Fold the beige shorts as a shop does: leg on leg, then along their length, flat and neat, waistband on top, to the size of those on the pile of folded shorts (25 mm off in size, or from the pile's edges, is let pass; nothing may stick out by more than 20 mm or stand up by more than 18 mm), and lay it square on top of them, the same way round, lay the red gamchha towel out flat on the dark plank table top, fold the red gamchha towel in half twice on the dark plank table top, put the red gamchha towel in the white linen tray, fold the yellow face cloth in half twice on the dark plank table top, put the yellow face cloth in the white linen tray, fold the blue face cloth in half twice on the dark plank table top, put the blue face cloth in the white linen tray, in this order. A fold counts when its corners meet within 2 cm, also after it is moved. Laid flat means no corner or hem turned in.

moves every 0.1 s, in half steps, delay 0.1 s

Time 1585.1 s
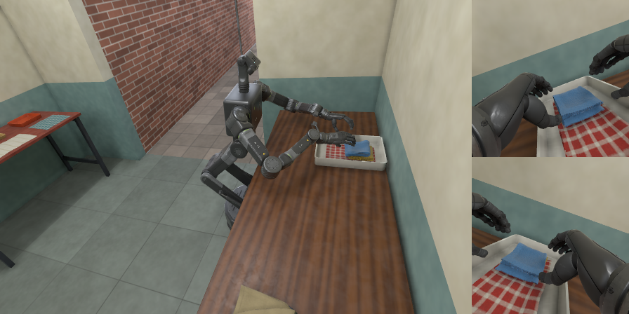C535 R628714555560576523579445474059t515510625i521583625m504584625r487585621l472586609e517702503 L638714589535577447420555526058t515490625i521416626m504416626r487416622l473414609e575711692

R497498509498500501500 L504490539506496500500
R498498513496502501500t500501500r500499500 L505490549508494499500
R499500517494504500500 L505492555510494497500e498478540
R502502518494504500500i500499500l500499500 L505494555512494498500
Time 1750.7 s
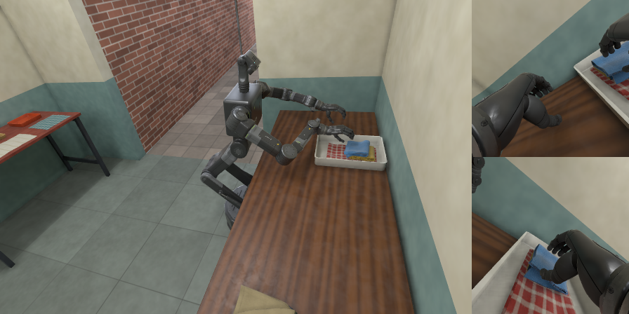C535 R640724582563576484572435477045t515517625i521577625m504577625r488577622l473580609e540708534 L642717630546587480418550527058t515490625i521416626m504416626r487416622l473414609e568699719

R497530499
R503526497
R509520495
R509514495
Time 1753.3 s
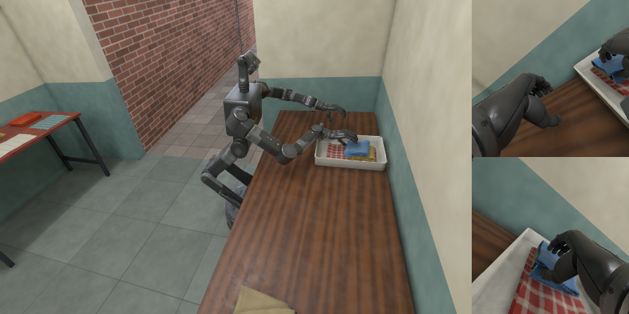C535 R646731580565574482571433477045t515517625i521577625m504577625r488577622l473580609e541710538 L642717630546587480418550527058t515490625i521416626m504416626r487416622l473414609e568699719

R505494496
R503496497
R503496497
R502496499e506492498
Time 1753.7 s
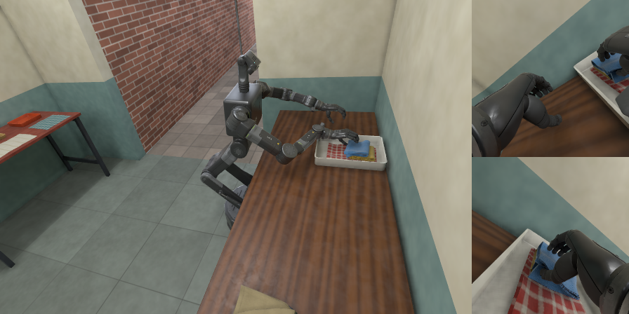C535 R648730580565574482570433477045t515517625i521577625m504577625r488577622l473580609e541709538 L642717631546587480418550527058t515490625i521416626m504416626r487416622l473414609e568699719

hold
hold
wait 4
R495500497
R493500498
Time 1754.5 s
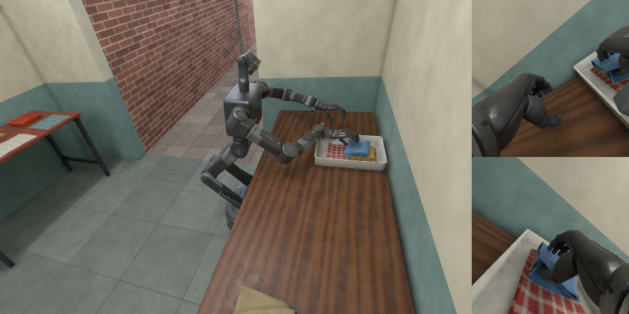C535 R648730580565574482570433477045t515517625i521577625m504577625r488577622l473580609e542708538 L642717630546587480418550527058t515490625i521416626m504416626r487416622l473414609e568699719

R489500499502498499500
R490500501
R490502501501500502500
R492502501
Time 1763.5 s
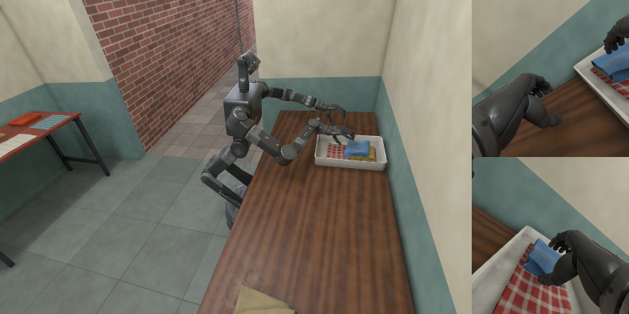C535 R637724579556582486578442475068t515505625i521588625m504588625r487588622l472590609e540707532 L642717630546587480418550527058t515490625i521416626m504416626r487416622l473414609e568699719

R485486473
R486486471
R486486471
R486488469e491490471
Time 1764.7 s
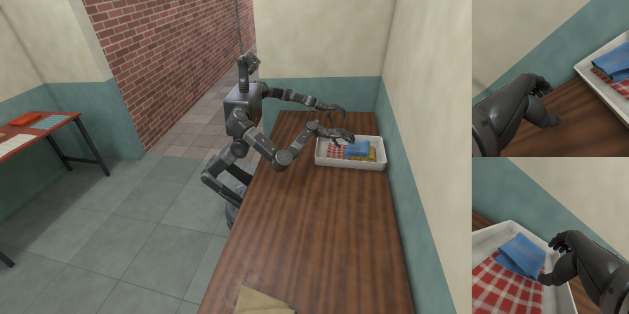C535 R631719562556582486578442475068t515505625i521588625m504588625r487588622l472590609e532705517 L642717630546587480418550527058t515490625i521416626m504416626r487416622l473414609e568699719

R498494469
R500496473
R500496479
hold
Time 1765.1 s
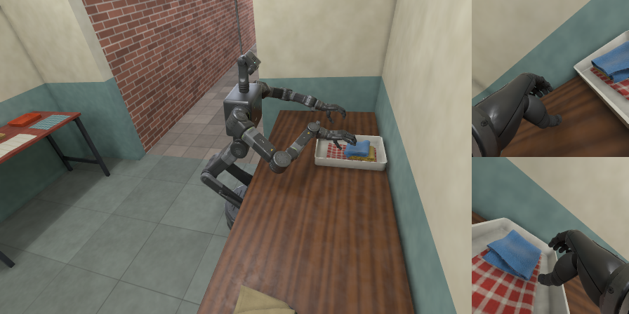C535 R631718557556582486578442475068t515505625i521588625m504588625r487588622l472590609e529704514 L642717630546587480418550527058t515490625i521416626m504416626r487416622l473414609e568699719

hold
hold
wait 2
R489486493t500498500i500503500m500502500r500503500l500503499e499488492 L494488500t500503500i500497500m500497500r500497500l500497500
R481472487t500497500m500503500l500504499 L485476499
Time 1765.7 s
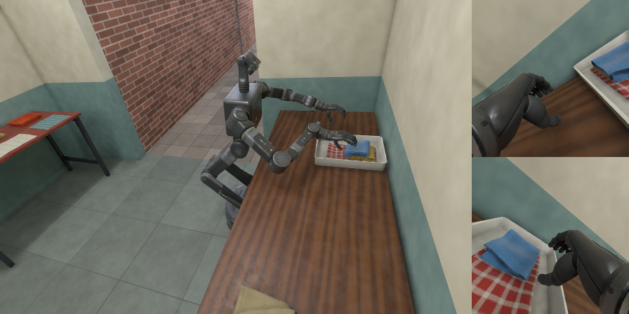C535 R631718556556582486578443475068t515505625i521588625m504588625r487589622l472590609e529704513 L642717630546587480417550527059t515490625i521416626m504416626r487416622l473413609e568699719

R470456478t500494500i500506500m500506500r500506500l500506498 L475460500t500507500i500493500m500494500r500493500l500496499
R460452473t500497500i500502500m500503500r500503500l500503499 L468454500t500503500i500497500m500498500r500497500
R453448471t500494500i500506500m500506500r500506500l500505498 L466450500t500507500i500494500m500493500r500493500l500494498
R451454472t500497500i500503500m500503500r500503500l500503499 L466454498t500504500i500497500m500496500r500497500l500496499
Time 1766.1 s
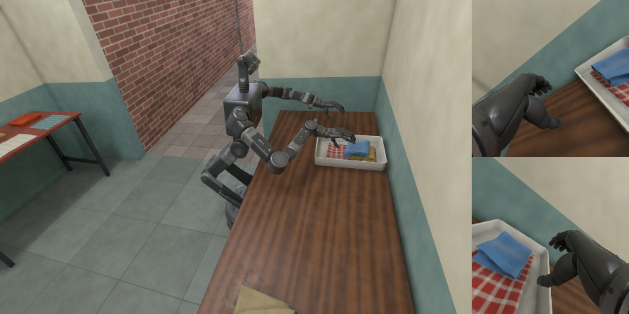C535 R625710552556582486578442475078t515500625i521593626m504593625r487594622l472595607e526700508 L637710631546587480418550527070t515495625i521410626m504411626r487410622l473409608e568697720

R449458472t500494500i500506500m500506500r500505500l500504498 L464460499t500508500i500492500m500492500r500492500l500494497
R447466471t500497500i500503500e468476464 L464466499t500504500i500496500m500497500r500496500l500497499
R445468471t500496500i500504500m500505500r500505500l500504498 L465470501t500506500i500494500m500494500r500494500l499495498
R443470472t500497500i500503500 L465472501
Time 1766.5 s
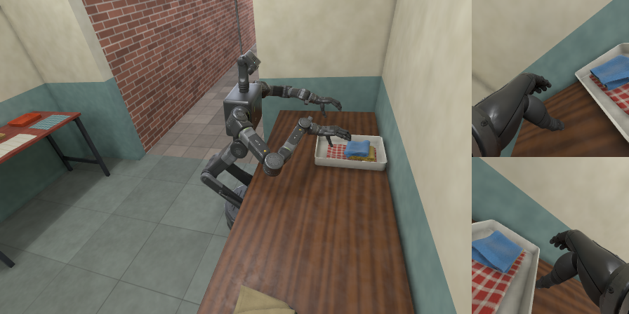C535 R615703546556582486578442475091t515494625i521600626m504600625r487600622l472599605e520697501 L630703631546586480418550527085t515503625i521403626m504404626r487402622l472402606e568694721

R440472475t500497499i500503499m500503500r500504500l500503499 L465472501t500505499i500496499m500494499r500495500l500496498
R437476474t500497499i500502499m500503500r500503500l500502499 L462474500t501504499i500497499m500496499r500496500l500497498
R435476475t500497499i500503499m500503500r500503500 L462476500t501504499i500496499m500496500r500496500l500497498
R431480476 L463478501
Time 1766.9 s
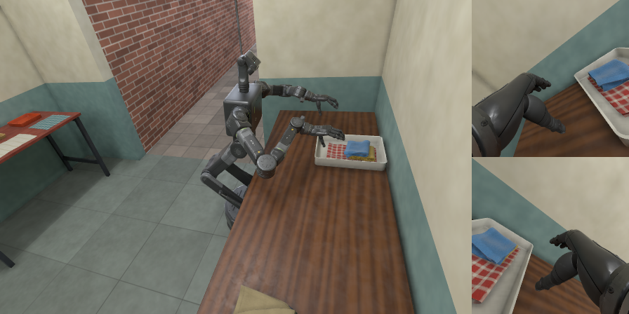C535 R604698541556582486578442475096t515490624i521600626m504604626r487605622l472602603e511693494 L624698631546586480418550527096t515509624i521399626m504397625r487396622l472399604e569693722

R429484476t500498500m500502500r500502500l500502499 L463482501t500502499i500496498m500497500r500497500l499496498
R429488476i500503499e436470470 L463486501e499490504
R441490481 L469490502i500499500m500499500
R453494486 L477494501
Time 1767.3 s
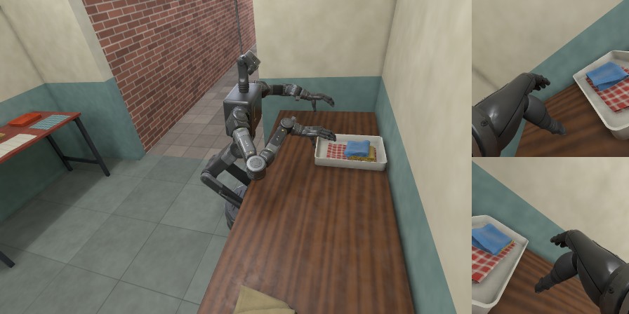C535 R590695536556582486578442475096t515488623i521605625m504606626r487607622l472604602e499689488 L616695631546586480418550527096t515512623i521395624m504394625r487393622l472396603e569692722

R475498493 L488498502
hold
hold
hold
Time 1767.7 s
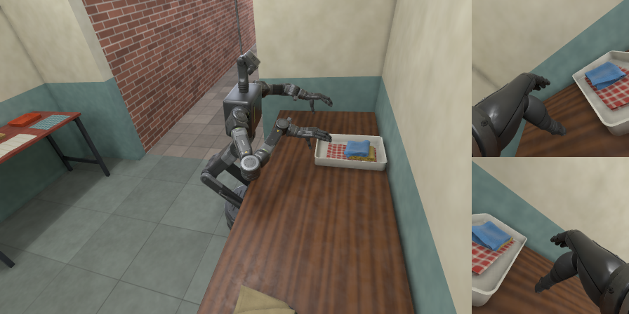C535 R586695535556582486578442475096t515488623i521606624m504606626r487607622l472605602e492686486 L614695631546587480418550527096t515512623i521395624m504394625r487393622l472396602e569691723

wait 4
R500500500
hold
hold
hold
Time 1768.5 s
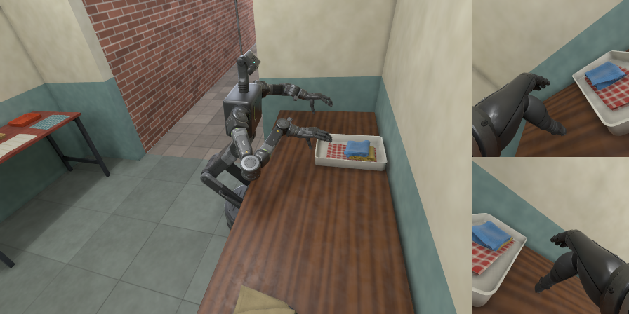C535 R586695535556582486578442475096t515488623i521606624m504606626r487607622l472605602e492686486 L614695631546587480418550527096t515512623i521395624m504394625r487393622l472396602e569691723

hold
hold
hold
hold
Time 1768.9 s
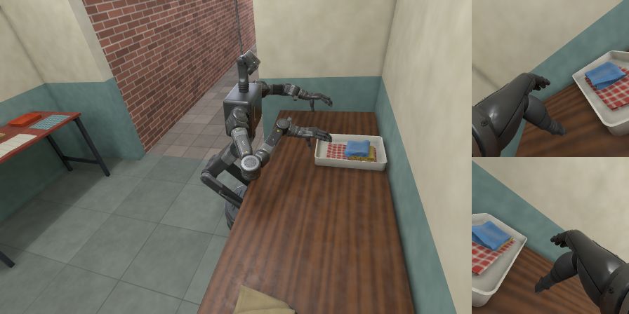C535 R586695535556582486578442475096t515488623i521606624m504606626r487607622l472605602e492686486 L614695631546587480418550527096t515512623i521395624m504394625r487393622l472396602e569691723

hold
hold
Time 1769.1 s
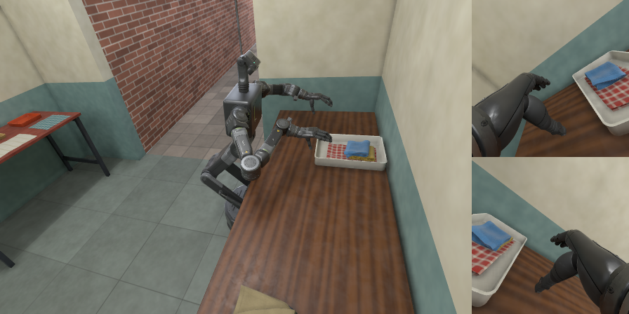C535 R586695535556582486578442475096t515488623i521606624m504606626r487607622l472605602e492686486 L614695631546587480418550527096t515512623i521395624m504394625r487393622l472396602e569691723

hold
hold
hold
hold
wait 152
done
